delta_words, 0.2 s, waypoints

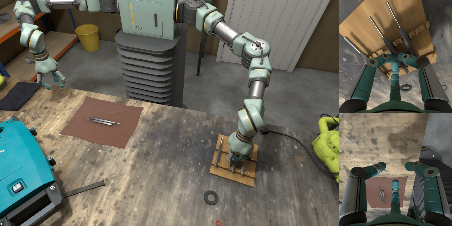R -548 674 794, 0 100 0, 71 0 71, 48, tips 0 -32 147, 28 16 146, -28 16 146. L 265 751 438, 1 100 0, 94 0 -35, 6, tips 0 14 147, 7 -6 145, -7 -6 145. Base. Camera 787, 1 74 67, 100 -1 0

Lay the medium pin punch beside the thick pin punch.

R left 1 tipaway 0 open 1t500499500i500500500m500500500 L left 1 up 9 away 1 tipaway 0 close 6t500494497i496504498m503504498 B500500500
